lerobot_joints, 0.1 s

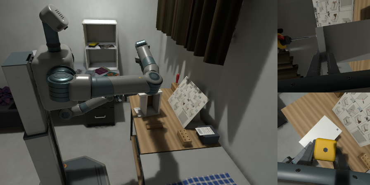R joints 84 5 -70 92 -114 95 -133, 647 122 377, 32 21 -92, 56 -83 1, 42. L joints -10 -6 -8 122 -17 -23 99, 612 168 216, 100 0 0, 0 0 -100, 16. Torso joints 758. Base. Camera 133 -974 909, 33 80 -50, 93 -36 4
{"right_j1.pos": 83.8, "right_j2.pos": 5.0, "right_j3.pos": -70.0, "right_j4.pos": 91.7, "right_j5.pos": -113.8, "right_j6.pos": 94.6, "right_j7.pos": -133.5, "right_grip.pos": 33, "left_j1.pos": -9.7, "left_j2.pos": -5.6, "left_j3.pos": -7.6, "left_j4.pos": 121.8, "left_j5.pos": -16.5, "left_j6.pos": -22.8, "left_j7.pos": 98.6, "left_grip.pos": 12, "t1.pos": 758.0, "forward.pos": 0.0, "left.pos": 0.0, "turn_left.pos": 0.0}

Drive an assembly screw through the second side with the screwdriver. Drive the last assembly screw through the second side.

{"right_j1.pos": 83.0, "right_j2.pos": 4.9, "right_j3.pos": -70.5, "right_j4.pos": 91.4, "right_j5.pos": -114.4, "right_j6.pos": 94.4, "right_j7.pos": -131.9, "right_grip.pos": 25, "left_j1.pos": -9.9, "left_j2.pos": -6.7, "left_j3.pos": -7.1, "left_j4.pos": 121.4, "left_j5.pos": -17.3, "left_j6.pos": -21.8, "left_j7.pos": 98.6, "left_grip.pos": 0, "t1.pos": 757.4, "forward.pos": 0.0, "left.pos": 0.0, "turn_left.pos": 0.0}
